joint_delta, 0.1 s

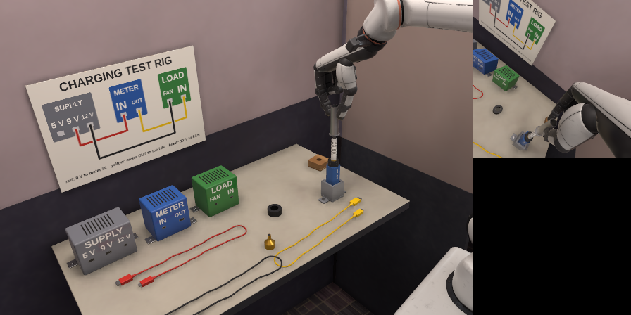R joints 12 -23 114 -12 60 -24, 500 -55 260, 0 0 -100, 100 -10 0, 5, tips 21 47 176, 22 83 178, 9 64 90, -14 60 80, -31 60 72. Torso joints 364. Camera -73 775 689, 66 -57 -48, -68 -73 -8

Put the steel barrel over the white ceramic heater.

R499500503501496502495t502514496i502486495m500500500r500500500l501500500
